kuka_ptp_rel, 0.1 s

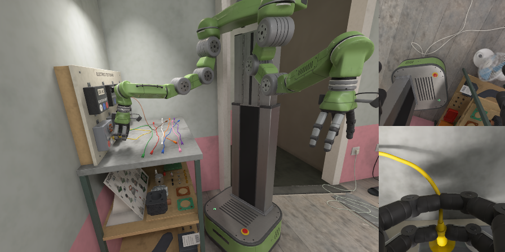R joints 6 18 45 35 26 -103 -32, 651 -278 910, 20 -12 -97, 51 86 0, 0, tips 18 -6 129, 18 3 130, -18 10 130, -18 -12 129. L joints 61 -42 88 69 114 155 -135, 239 480 983, 0 -1 -100, 99 -14 0, 126, tips 18 74 147, 18 -74 147, -18 -74 147, -18 74 147. Torso joints 767. Base. Camera 876 597 1199, -58 -76 -28, -78 62 -7

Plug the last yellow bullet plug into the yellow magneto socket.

R: PTP_REL {A1 0.07, A2 0.51, A3 -0.36, A4 -0.31, A5 -0.07, A6 0.21, A7 -0.15}
L: PTP_REL {A1 -0.08, A2 0.01, A3 0.00, A4 0.00, A5 -0.03, A6 0.01, A7 0.06}
